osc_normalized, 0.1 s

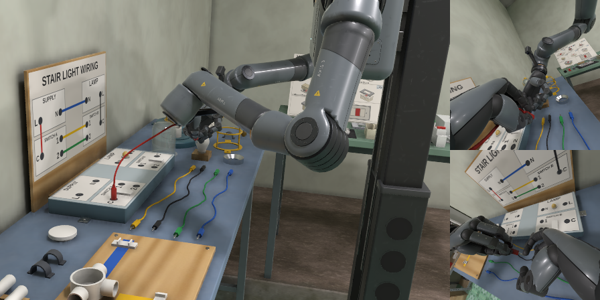R 385 -76 993, -29 87 -40, 88 9 -46, 11, tips 17 27 108, 26 65 109, 6 44 75, -13 40 66. L 408 -31 1016, -9 -54 -84, -31 81 -49, 1, tips 17 -37 123, 24 -56 125, 6 -53 124, -13 -42 57. Base. Camera 193 1232 1366, 10 -95 -30, -99 -12 6

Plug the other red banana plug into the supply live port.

[-0.014, -0.002, 0.017, 0.000, 0.000, 0.000, 0.77, 0.000, 0.000, 0.000, 0.000, 0.000, 0.000, 0.000, 0.000, 0.000, 0.000, 0.000, 0.000, 0.097, 0.086, -0.005, 0.060, -0.003, 0.019, 1.00, 0.000, 0.000, 0.000, 0.000, 0.000, 0.000, 0.000, 0.000, 0.000, 0.000, 0.000, 0.000, 0.000, 0.000, 0.000]
